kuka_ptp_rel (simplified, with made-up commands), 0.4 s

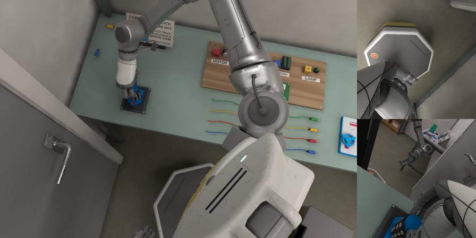R joints 80 64 -121 91 -24 42 65, 523 -241 898, -1 0 -100, -30 95 0, 26, tips 15 29 134, 25 70 135, 6 71 135, -11 45 61. L joints -23 34 -15 89 -95 78 -108, 216 181 728, -13 -99 2, 16 0 99, 104, tips 9 10 133, 25 -112 135, 6 -113 135, -11 -113 131. Torso joints 795. Base. Camera 162 35 1920, 14 -25 -96, -85 -52 1

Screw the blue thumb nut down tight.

R: PTP_REL {A1 0.01, A2 -0.22, A3 0.05, A4 -0.34, A5 0.01, A6 0.50, A7 -0.24}
R: GRIP(24.8)
R: SET_thumb({thumb_x -1.0, thumb_y -19.9, thumb_z 5.8})
R: SET_index({index_x 1.4, index_y 9.8, index_z 2.5})
R: SET_middle({middle_x 0.4, middle_y 11.5, middle_z 3.6})
R: SET_ring({ring_x 0.0, ring_y 0.8, ring_z -1.0})
